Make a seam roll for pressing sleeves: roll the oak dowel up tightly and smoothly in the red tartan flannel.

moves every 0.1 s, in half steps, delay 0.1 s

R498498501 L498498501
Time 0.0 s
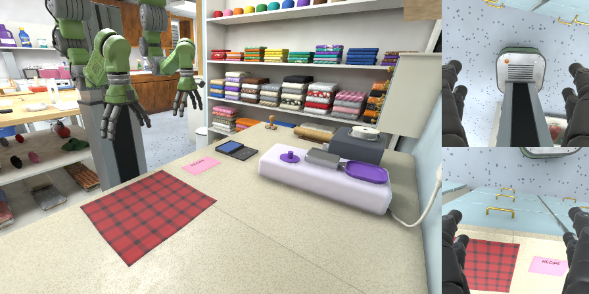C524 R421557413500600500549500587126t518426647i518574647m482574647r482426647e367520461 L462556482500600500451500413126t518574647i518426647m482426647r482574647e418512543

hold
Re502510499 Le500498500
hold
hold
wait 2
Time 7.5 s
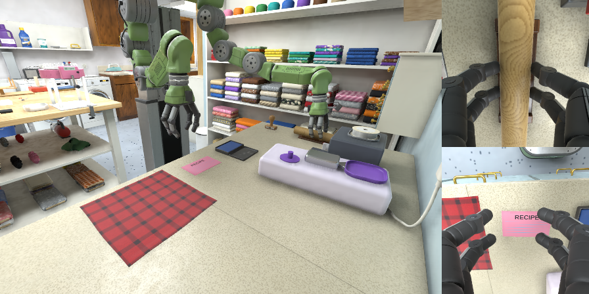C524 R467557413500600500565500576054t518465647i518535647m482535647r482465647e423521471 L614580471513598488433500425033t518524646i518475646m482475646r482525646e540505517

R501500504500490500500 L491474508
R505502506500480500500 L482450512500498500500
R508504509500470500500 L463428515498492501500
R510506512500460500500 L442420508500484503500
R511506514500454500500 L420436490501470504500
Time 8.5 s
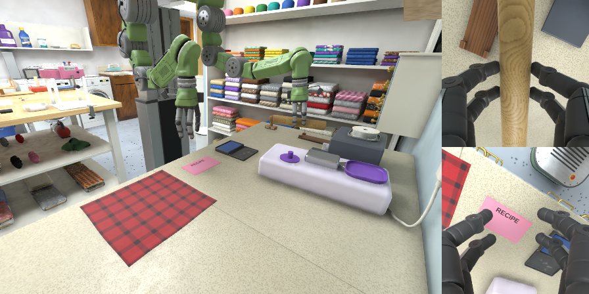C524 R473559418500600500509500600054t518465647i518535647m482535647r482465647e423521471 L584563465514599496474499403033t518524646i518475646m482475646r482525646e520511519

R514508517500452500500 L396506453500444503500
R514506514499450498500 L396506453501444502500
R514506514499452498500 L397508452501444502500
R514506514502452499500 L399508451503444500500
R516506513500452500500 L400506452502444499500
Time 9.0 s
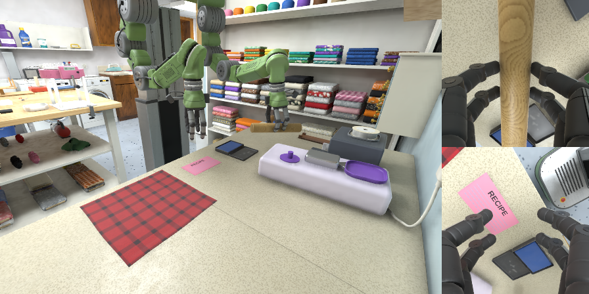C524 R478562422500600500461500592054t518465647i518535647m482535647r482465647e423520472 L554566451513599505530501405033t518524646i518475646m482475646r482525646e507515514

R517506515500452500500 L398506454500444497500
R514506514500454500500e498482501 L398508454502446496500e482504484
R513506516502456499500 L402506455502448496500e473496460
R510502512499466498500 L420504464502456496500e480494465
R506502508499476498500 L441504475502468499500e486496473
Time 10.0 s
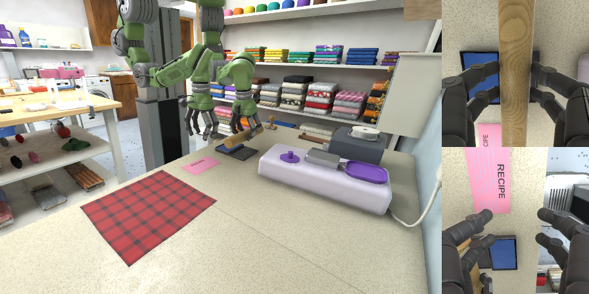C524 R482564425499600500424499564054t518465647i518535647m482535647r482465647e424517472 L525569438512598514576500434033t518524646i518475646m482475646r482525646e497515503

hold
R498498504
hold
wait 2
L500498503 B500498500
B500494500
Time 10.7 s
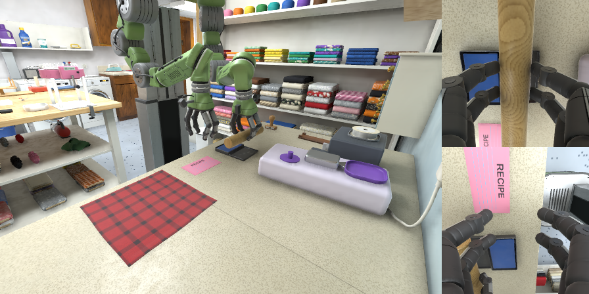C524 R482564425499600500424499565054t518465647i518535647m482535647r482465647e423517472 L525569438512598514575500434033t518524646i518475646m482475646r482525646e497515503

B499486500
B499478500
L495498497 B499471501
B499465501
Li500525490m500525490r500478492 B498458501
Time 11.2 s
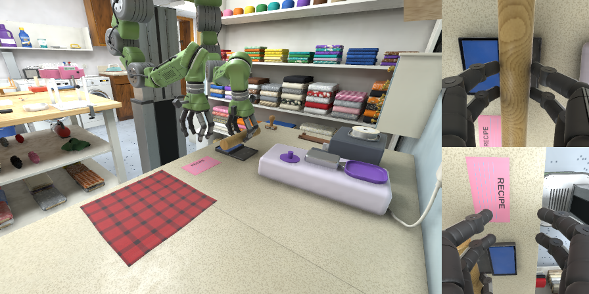C524 R476563418499600500424499564054t518465647i518535647m482535647r482465647e415517463 L518569431512598514576500434033t518524646i518475646m482475646r482525646e489515494

R497498500 B498452500
B498448501
B497445501
B497442501
B497439500
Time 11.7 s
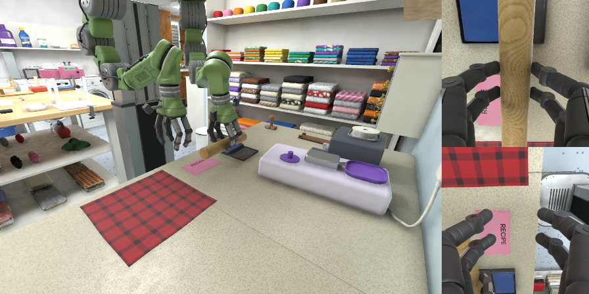C524 R457563398499600500423499564054t518465647i518535647m482535647r482465647e396517442 L500569411512598514576500435033t518524646i518475646m482475646r482525646e470515474

B498437501
B497437501
B497438501
B497439501
B498441501
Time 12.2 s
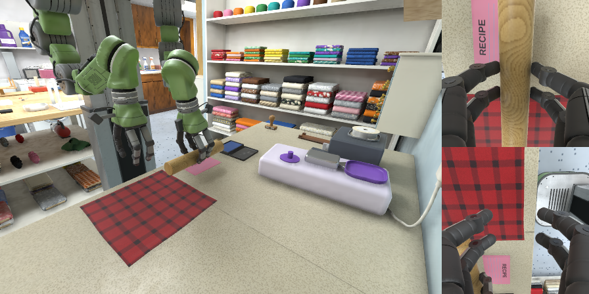C524 R435564373500600500423499564054t518465647i518535647m482535647r482465647e374517418 L478569386512598514576500435033t518524646i518475646m482475646r482525646e448515450

B498445501
B498449501
B498454501
B498459500
B498465500
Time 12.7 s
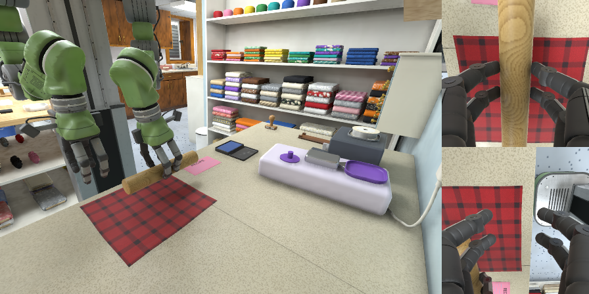C524 R417564353500600500423499564054t518465647i518535647m482535647r482465647e356517398 L459569366512598514576500435033t518524646i518475646m482475646r482525646e430515431

B499471500
B499478501
B499486500
hold
hold
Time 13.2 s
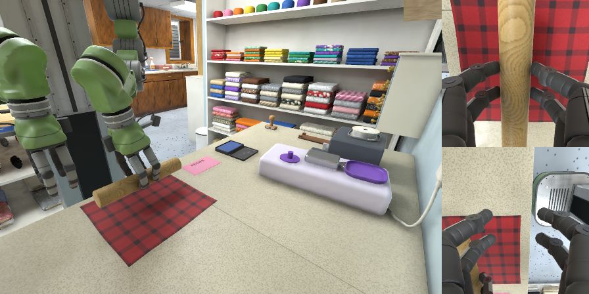C524 R408564344500600500423499564054t518465647i518535647m482535647r482465647e349517391 L451569357512598514576500435033t518524646i518475646m482475646r482525646e423515423

hold
hold
hold
hold
L497510500
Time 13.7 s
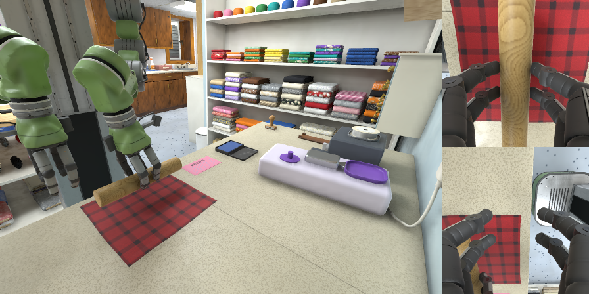C524 R409563345499600500423499564054t518465647i518535647m482535647r482465647e350517391 L452569358512598514576500435033t518524646i518475646m482475646r482525646e423515423

L498520501
R501498504 L499528506
L499530506
L500530503
L498528501
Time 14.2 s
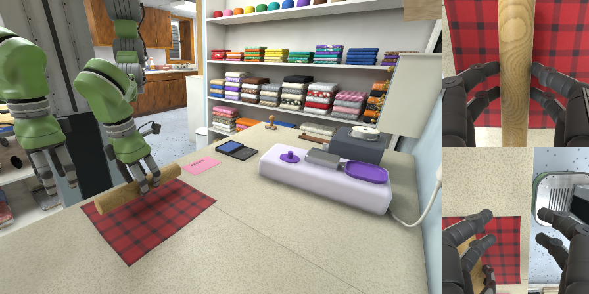C524 R409563345499600500423499564054t518465647i518535647m482535647r482465647e350517391 L451575358512598514576500435033t518524646i518475646m482475646r482525646e423517423

L498528501
L497526503t500488496i500519494m500518494r500483495
L497516503t500496499i500507499m500506499r500494499
L500506503t500501500i500499500m500499500r500501500
Lt500501500i500499500m500499500r500501500
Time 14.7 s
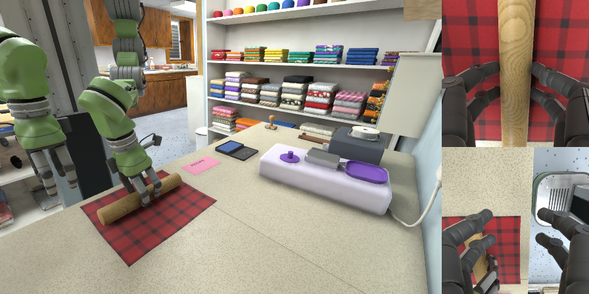C524 R409563345500600500423499564054t518465647i518535647m482535647r482465647e350517391 L451582358512598514576500435034t518525646i518475646m482475646r482526646e423519423

Lt500502500i500498500m500499500r500502500
Lt500502500i500498500m500498500r500502500
Lt500506500i500495500m500495500r500505500
Lt500506500i500494500m500494500r500505500
Lr500505500
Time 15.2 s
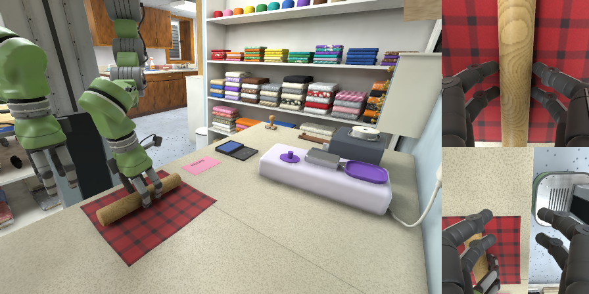C524 R409563345499600500423499564054t518465647i518535647m482535647r482465647e350517391 L451582358512598514576500435044t518530646i518470646m482470646r482530646e423519424

hold
hold
R500500503 L500496503
R503504510 L500478503497500503500
R505512519 L498456507495500504500t500502500i500498500m500497500r500502500
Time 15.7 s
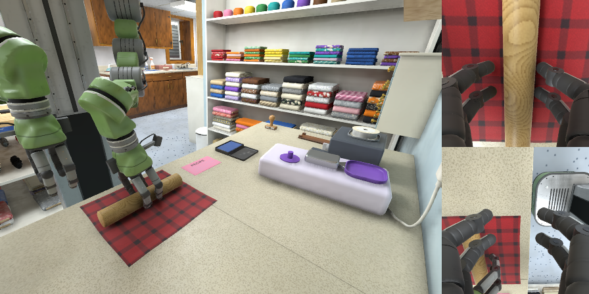C524 R409564345499600500423499564054t518465647i518535647m482535647r482465647e349518391 L451581358512598514576500435051t518533646i518467646m482467646r482533646e423519424

R508522532 L489450534494500505500
R511530545 L479458566492498506500
R514536553 L469478592491498508500
R517542553499502498500 L466496604491500508500
R518544547 L466514607492500509500
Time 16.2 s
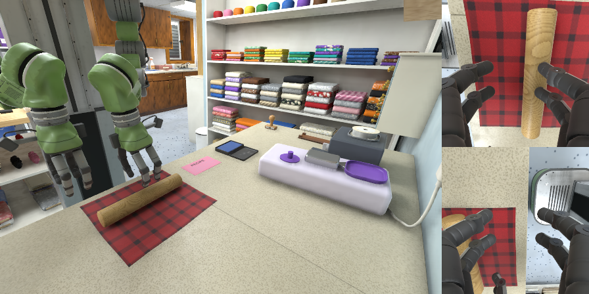C524 R412571354499600500423500564054t518465647i518535647m482535647r482465647e346522393 L446572372506600506577499436054t518535646i518465646m482464646r482535646e419524444

R517542537 L467526599493500508500
R514532524 L475536571495500507500
R510524515502500499500 L485540543497500505500
R505512506 L492528519
hold
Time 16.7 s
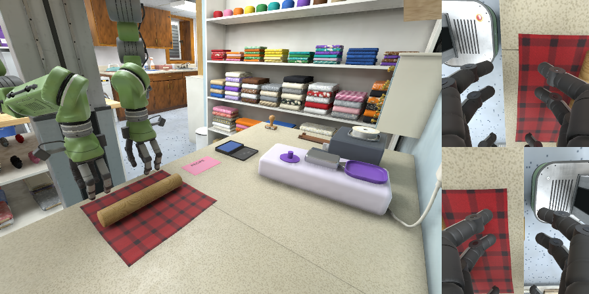C524 R416580362500600500424500564054t518465647i518535647m482535647r482465647e346526393 L440580391501600500577499436054t518535646i518465646m482464646r482535646e413529462

hold
hold
R501512502 L503512503
R504522502 L507524502
R504522502 L504526502
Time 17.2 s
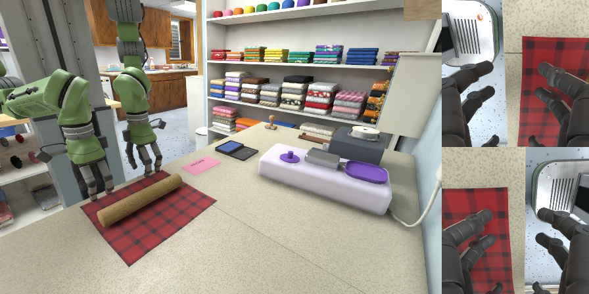C524 R416582362500600500423500564054t518465647i518535647m482535647r482465647e347526393 L441582391500600500577500436054t518535646i518465646m482464646r482535646e413530462

R500518503 L500516500
R492510506 L494508505
R484504513 L486506514r500502501
R477504519 L476504522501502502500
R470504524 L472504525
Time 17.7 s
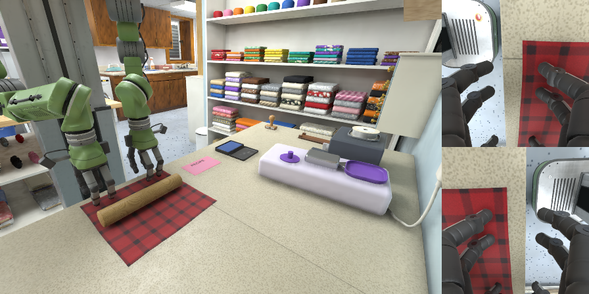C524 R416585363501600500424501564055t518465647i518535647m482535647r482463646e344527394 L440585392501600499577499436054t518535646i518465646m482464646r482538646e412531465

R467504526 L467506526
R469504525r500503500 L467506526r500496500
R474504521r500504500 L473506524r500495500
R478502518 L479504519r500494500
R485498510496500498500r500505500 L487500513499500498500r500494500
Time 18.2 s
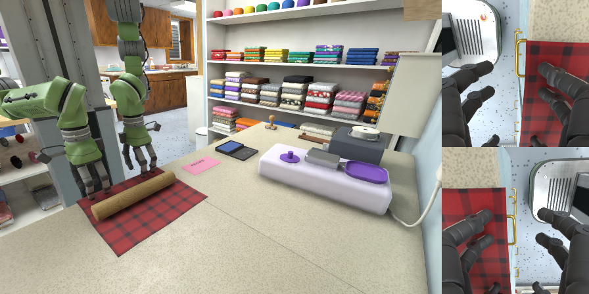C524 R409585369501600500423501564054t518465647i518535647m482535647r482462646e336526397 L433585397501600499576499435054t518535646i518465646m482464646r482539646e410531471

R494494505493500495500 L494494505495500494500r500493501
R498492501495500494500 L497494503
Rr500499500 Lr500500501
Lr500502499
Lr500503499
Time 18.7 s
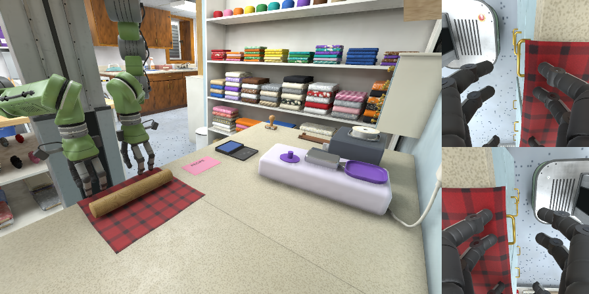C524 R408584370504600496424506564054t518465647i518535647m482535647r482466646e333526398 L432584398504600497576495435054t518535646i518465646m482464646r482533647e409531474

hold
Rr500499500
hold
L498498501
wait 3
R500508500490498488500t500505500i500495500m500495500r500505500 L497508503490498488500t500495500i500505500m500505500r500495500
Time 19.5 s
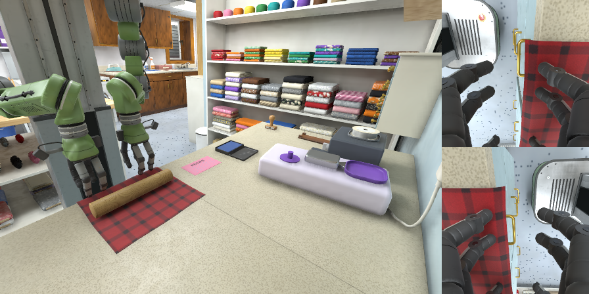C524 R408584369504600496424506564054t518465647i518535647m482535647r482465646e333526398 L432584398504600497576495435054t518535646i518465646m482464646r482535646e409531474

R500514500478496476500 L497514503479496474500
R500514500473498470500t500505500i500495500m500495500 L498514501475498469500
R503510497474500467500t500501500i500498500m500498500r500501500 L503510497473500470500t500500501i500501500m500501500r500499500
R508510494474500467500t500506498i500491498m500491498r500508498 L506510495473500470500t500495499i500507499m500507499r500493499
R512510493475500469500t500502500i500498500m500498500r500502500 L511510491473500470500t500498500i500502500m500502500r500498500
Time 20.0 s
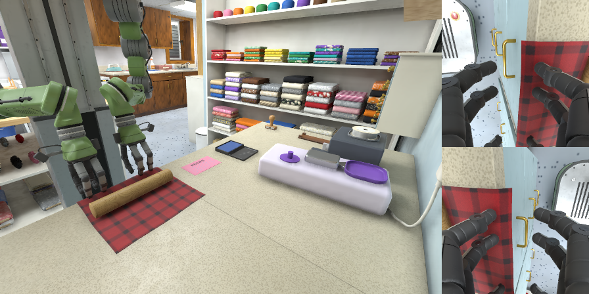C524 R409587368526594477427534559045t518470647i518530647m482530647r482469646e317526399 L433587397526594478573466440046t518531647i518469646m482469646r482531646e409532488

R515508490480500472500t500505499i500493499m500493499r500507499 L516510487479500474500t500495499i500506499m500506499r500494499
R517506486485500479500t500499501i500503501m500503501r500498501 L519506485484500480500t500501501i500499501m500499501r500501501
R517504483491500489500 L519502485490500490500
R517500486r500497501 L517500486
R512488490 L511490491499500498500i500499500
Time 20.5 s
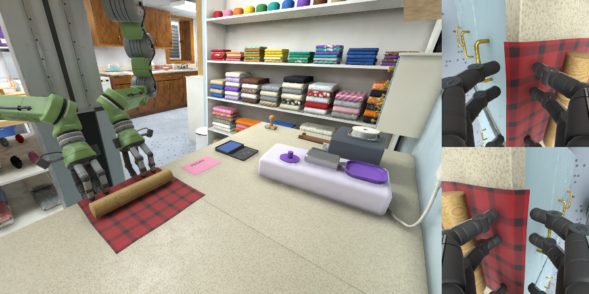C524 R414588364541584465435554553039t518472647i518528647m482528647r482472646e313527398 L438588393541584465565446447040t518528647i518472647m482472647r482528647e410533492

R506478495t500503500i500497500m500497500r500502500 L505478496t500496500i500503500m500503500r500497500
R502470499t500505500i500494500m500494500r500508500 L500470500t500494500i500505500m500505500r500494500
R500468500t500505500i500495500m500495500r500510500 L501468502t500494500i500505500m500505500
R500478500t500505500i500495500m500495500r500505500 L500478500t500494500i500505500m500505500r500495500
Rt500505500i500495500m500495500r500505500 Lt500495500i500505500m500505500r500494500
